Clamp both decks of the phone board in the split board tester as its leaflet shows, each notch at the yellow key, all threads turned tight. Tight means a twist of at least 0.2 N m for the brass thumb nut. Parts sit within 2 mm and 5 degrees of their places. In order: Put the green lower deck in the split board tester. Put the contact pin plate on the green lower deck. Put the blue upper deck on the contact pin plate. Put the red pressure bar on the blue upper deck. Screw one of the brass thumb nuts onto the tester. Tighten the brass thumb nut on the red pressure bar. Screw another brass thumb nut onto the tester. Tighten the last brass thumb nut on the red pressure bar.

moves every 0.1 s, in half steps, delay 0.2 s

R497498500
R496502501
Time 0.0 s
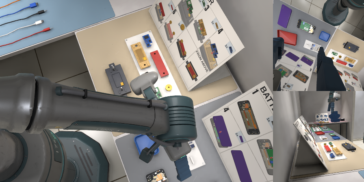C570 R515683278501600500453501588090e431573274

R497516503e504520502
R497534503e504538502
R497548500e506548500
R497548500e506546500
R497544500e504544502
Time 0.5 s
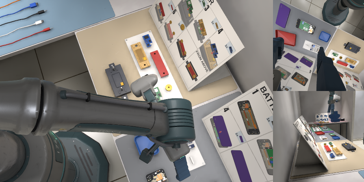C570 R515690278500600500453500588090e432580274

R497536503e501542502
R498520501e496536501
hold
hold
hold
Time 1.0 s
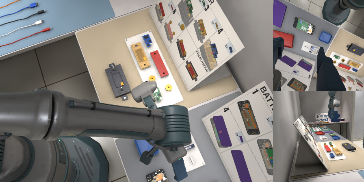C570 R515698278501600500453500588090e431589274

R496500501
hold
R497502508500506497460
R500510521503516492460
R500518534505526488460
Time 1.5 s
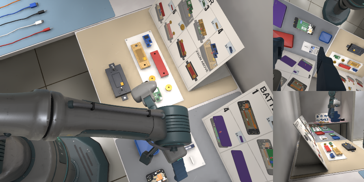C570 R515698279501600500454501589089e431588274

R500520540505532485463
R501520541507534483500
R502522543510534484500
R502522543511532482500
R501522544511532482500
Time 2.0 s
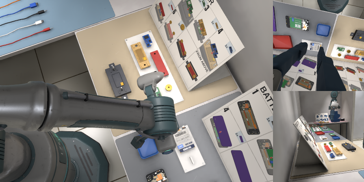C570 R517704288514599504481499598035e428588277

R500520543513532484500
R502522543514532485500
R502522543515532487500
R501524544515532487500
R501526544515534490500
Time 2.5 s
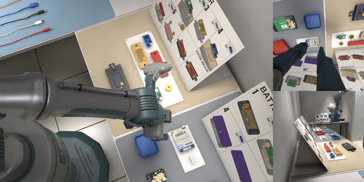C570 R518710300529595508510489599035e428587280

R501528544515534493500
R499530545516534497500
R499532545516534500500
R499534545515534503500
R499536545514534507500
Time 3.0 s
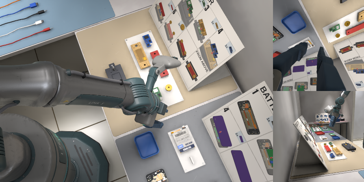C570 R519718312536593510539475589035e432590286

R499536545512534508500
R498536547512534511500
R497536545512534511500
R498538544512534511500
R498538544509534511500
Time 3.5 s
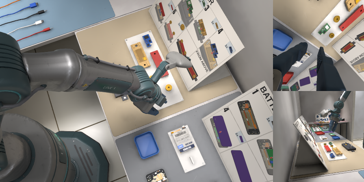C570 R519729324532594510566470569035e440596294

R497538545509534511500
R497538545509534511500
R500540543509534511500
R499542533507526508500
R497538518504514505500
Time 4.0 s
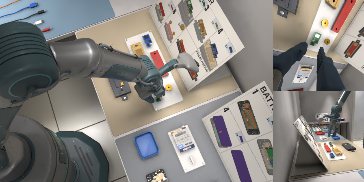C570 R519740336525596509587473542035e448604302

R497526505
R498510501
R497502500
hold
hold
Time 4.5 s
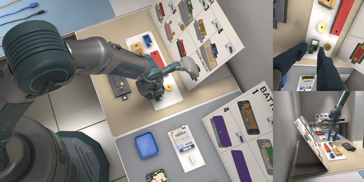C570 R519746338524597509590475536035e452608305

R499496498500502500500
hold
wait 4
R497496500
hold
hold
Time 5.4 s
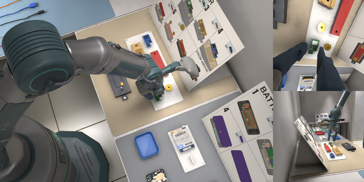C570 R519746338524597509590475535035e452608305

R497498497
hold
R499500498
R503512503
R505524506502498499500
R502530506
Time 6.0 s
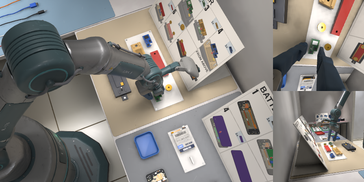C570 R519747338524597509590475535035e452609306

R501524502
R500514500
R500502500
hold
hold
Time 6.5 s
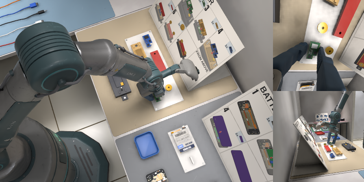C570 R520752339524597510590474536035e455612307

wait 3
R497498500500500500492
hold
hold
R499496498
hold
hold
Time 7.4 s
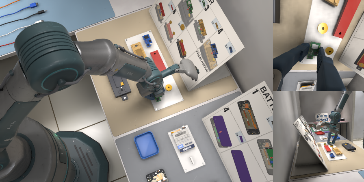C570 R520752339524597510590474536029e455612307

hold
R499482498
R496464501
R477446507
R455442515498500501500
R429456524497500505500
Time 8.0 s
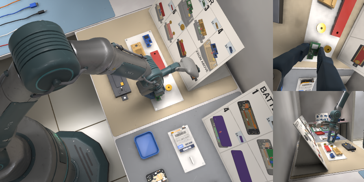C570 R518746340524597510590474536029e451608306

R410476533497500505500
R401488535497500505500
R398488535498500507500
R400490534497500508500
R405496534498500507500
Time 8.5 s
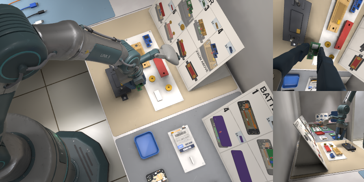C570 R496739348520598508591479536029e438600309

R429520524500500506500
R456542514498500504500
R481548506
R493536501
R497518497
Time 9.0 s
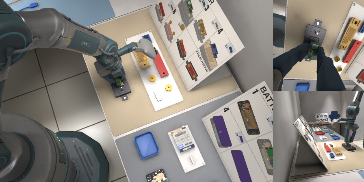C570 R481746354516598505592483536029e434601316

hold
hold
hold
hold
hold
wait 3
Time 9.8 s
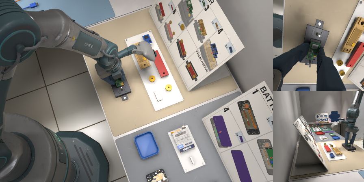C570 R480749354516599506592483536029e435603317

R497502503503500500500
R495504504
R497506503
R497506500
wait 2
R499498498
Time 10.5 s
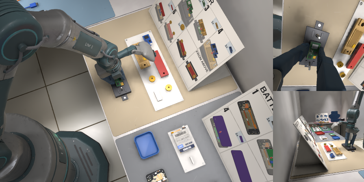C570 R480750355516598507592483536029e436604318

hold
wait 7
R500498497501500502503
hold
hold
hold
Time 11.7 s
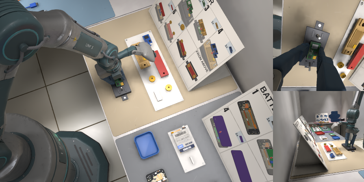C570 R480750355515599507592483536031e436604318

hold
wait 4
R497480497
R500460500502500499518
R510442512500500500500
R525440529
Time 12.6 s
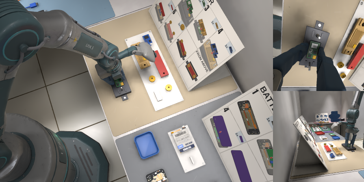C570 R480748355515599507592483536032e434602316

R547462555498500501500
R563492570498500504500
R571512579498500504500
R571512579498500504500
R564512574
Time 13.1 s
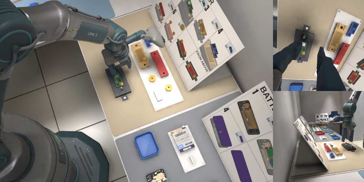C570 R491740367513599506592485536050e438606321

R556516565500500500500
R535524541
R517526517
R503516500502500499500
R500504497
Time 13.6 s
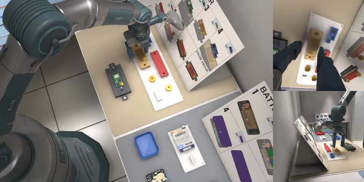C570 R505745383511599504592488536050e446620330

hold
hold
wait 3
R498508501
R497520505
R498524504
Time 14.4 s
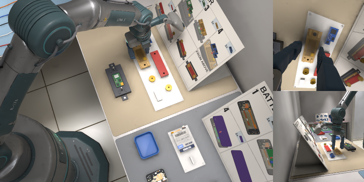C570 R505747383511599505592488536050e447621330

R498518501
R499510498
hold
hold
R500496497500500500490
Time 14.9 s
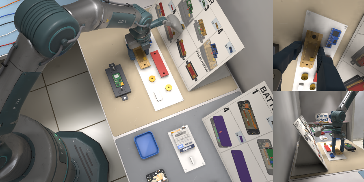C570 R505752385511599505592488536050e448624332

hold
hold
hold
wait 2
R497482497500500500495
R496464495
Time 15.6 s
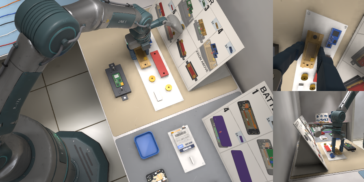C570 R505752385511599505592488536043e448624332

R486444483502500499500
R473440465
R455452444
R441472429
R434484420
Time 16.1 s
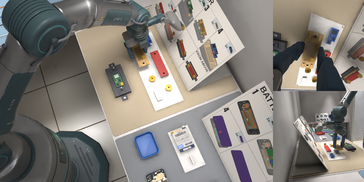C570 R501742380512599506592486536043e442612325

R434486420499500498500
R438488424
R444492435
R463506458
R482518479
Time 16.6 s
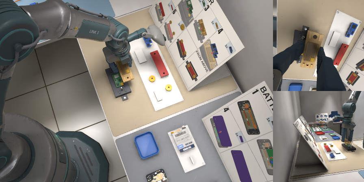C570 R484738361514599506592485536043e432600315

R495516491
hold
hold
hold
hold
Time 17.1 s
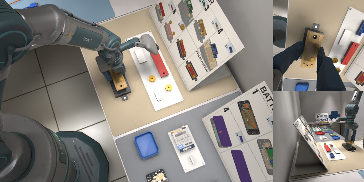C570 R481741357513599505592486536043e433600315

hold
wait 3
R499504498
R497512497
R499522498501500502500
R500528497
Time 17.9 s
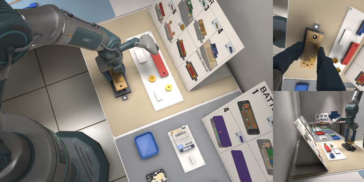C570 R481743357513599505592486536043e433601316

R500532497
R499530498502500499500
R499516498
hold
hold
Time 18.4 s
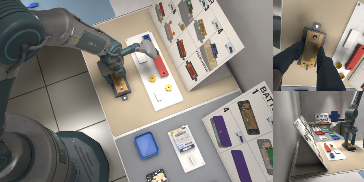C570 R481750357513599506592486536043e437605319

hold
R499498498500500500510
R499498498500500500505
hold
hold
hold
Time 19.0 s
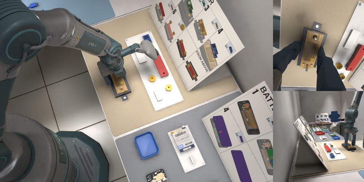C570 R481750357513599506592486536052e437605319

hold
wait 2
R499478498
R500458500500496500487
R505442509496474501500
R512442524493446504500
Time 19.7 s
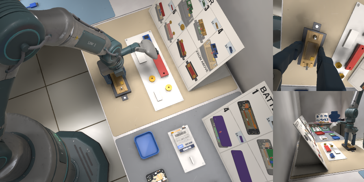C570 R481746357513599506592486537048e435602317

R521462537488416508500
R525488544487398509500
R526504549489390509500
R526504549494388511500
R528502547498388513500
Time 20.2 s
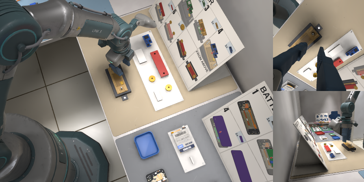C570 R487739367504600502542497591035e437605320

R528504547499388514500
R528504547502388514500
R526504549503388516500
R528502547507388518500
R528504547510388518500
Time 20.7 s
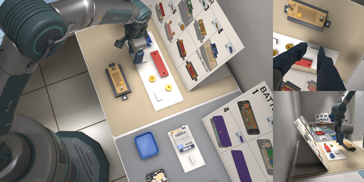C570 R494740380492600497444498583035e445618329

R528504547511388519500
R525504547514390519500
R525506544517394520500
R524510540516404518500
R515520527512436514500
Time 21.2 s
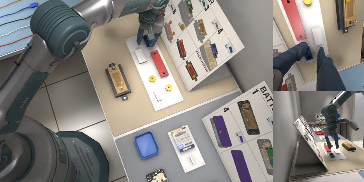C570 R501742393480598493402480496035e453637337

R506528513507468508500
R501518502
R500504497502498499500
hold
hold
